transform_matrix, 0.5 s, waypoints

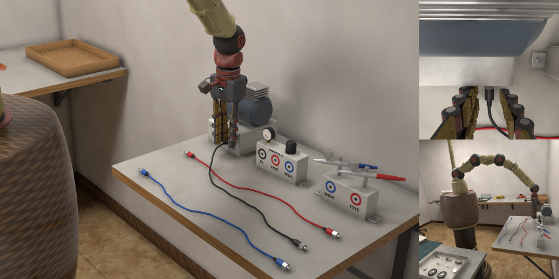R 732 -210 57, -1 1 -100, -43 -90 0, 30. Base. Camera -552 -686 686, 84 34 -42, 38 -92 0
matrix: 0.905 -0.426 -0.005 0.732 -0.426 -0.905 0.006 -0.210 -0.007 -0.003 -1.000 0.057; gripper: 0.030
base: 0.000 0.000 0.000

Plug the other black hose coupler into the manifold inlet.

matrix: 0.905 -0.425 -0.001 0.707 -0.425 -0.905 0.004 -0.221 -0.003 -0.003 -1.000 0.094
base: 0.001 0.000 0.000
